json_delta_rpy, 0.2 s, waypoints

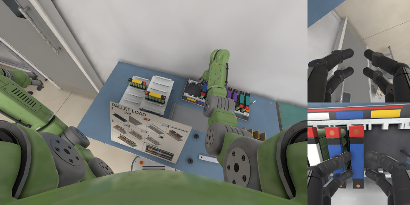R 606 -364 99, -2 -7 -100, 37 93 -7, 23, tips 18 -20 146, 18 19 146, -18 19 146, -18 -20 147. L 400 519 383, 38 32 -87, -65 76 0, 17, tips 18 16 146, 18 -17 147, -18 -17 146, -18 16 146. Base. Head 0 62. Camera 99 0 814, 47 0 -88, 0 -100 0

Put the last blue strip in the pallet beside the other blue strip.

{"right": {"position": {"x": -1.6, "y": 1.0, "z": 49.1}, "rotation": {"roll": 0.3, "pitch": 0.6, "yaw": 0.7}, "thumb": {"thumb_x": 0.0, "thumb_y": 0.2, "thumb_z": -0.1}, "index": {"index_x": 0.0, "index_y": -1.1, "index_z": -0.3}, "middle": {"middle_x": 0.0, "middle_y": -1.1, "middle_z": -0.3}, "ring": {"ring_x": 0.0, "ring_y": -1.0, "ring_z": 0.0}}, "left": {"position": {"x": -0.6, "y": 0.6, "z": -0.1}, "rotation": {"roll": 0.0, "pitch": 0.0, "yaw": -0.5}, "thumb": {"thumb_x": 0.0, "thumb_y": -0.5, "thumb_z": 0.1}, "index": {"index_x": 0.0, "index_y": 0.0, "index_z": -0.1}, "middle": {"middle_x": 0.0, "middle_y": -0.1, "middle_z": 0.0}, "ring": {"ring_x": 0.0, "ring_y": 0.1, "ring_z": 0.0}}, "base": {"forward": -0.5, "left": 0.0, "turn_left": 0.0}, "head": {"pan": 0.1, "tilt": -0.1}}
